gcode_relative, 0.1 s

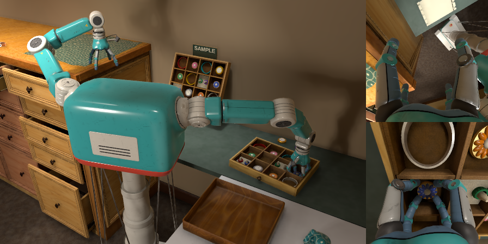R 299 -702 21, 0 1 -100, 94 35 0, 40, tips 0 -27 124, 26 0 122, 0 26 123, -25 0 122. L 385 290 461, 0 0 -100, 0 -100 0, 126, tips 0 73 123, 73 0 123, 0 -73 123, -73 0 123. Base. Camera -1024 -524 1021, 83 24 -50, 27 -96 -2

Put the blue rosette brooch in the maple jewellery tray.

T1 G91 G1 X0.1 Y0.0 Z9.0 A0.0 B0.0 C0.0 S48.3
T1 M100 (middle) 0.0 1.3 0.2
